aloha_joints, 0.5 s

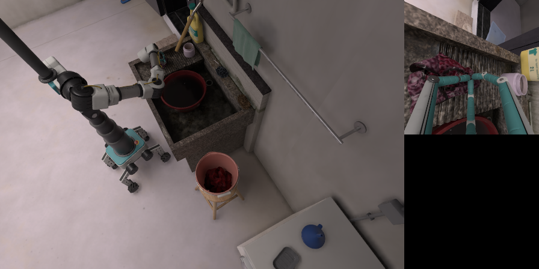R joints 61 16 -80 77 -145 55 -74, 672 103 809, 57 24 -79, 70 -65 31, 2, tips 0 -11 196, 8 1 199, -4 -1 199. Torso joints 416. Base. Camera 26 -1129 2230, 25 35 -90, 70 -71 -9
[1.057, 0.286, -1.399, 1.343, -2.531, 0.966, -1.284, 0.01, 0.000, -0.011, 0.196, 0.008, 0.001, 0.199, -0.004, -0.001, 0.199, 0.416, 0.000, 0.000, 0.000]

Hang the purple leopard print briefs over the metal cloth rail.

[1.056, 0.277, -1.397, 1.299, -2.526, 0.941, -1.299, 0.39, 0.000, 0.021, 0.181, -0.043, -0.025, 0.166, 0.045, -0.025, 0.165, 0.416, 0.000, 0.000, 0.000]
